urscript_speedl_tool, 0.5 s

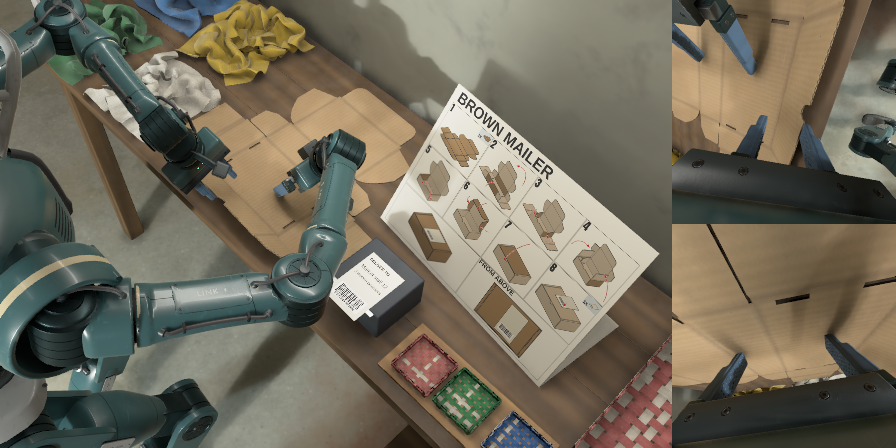R -68 1075 892, -38 81 44, -74 2 -68, 108. L -221 1038 841, 29 93 22, -70 37 -61, 46. Base. Camera 1094, 0 81 58, 100 0 0

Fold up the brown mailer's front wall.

speedl(in_tool([0.000, 0.000, 0.000, 0.00, 0.00, 0.00]), a=5) # right
rq_move(0) # right
speedl(in_tool([-0.001, -0.074, 0.000, -0.35, 0.08, 0.01]), a=5) # left
rq_move(151) # left
set_base([0.000, 0.000, 0.000])
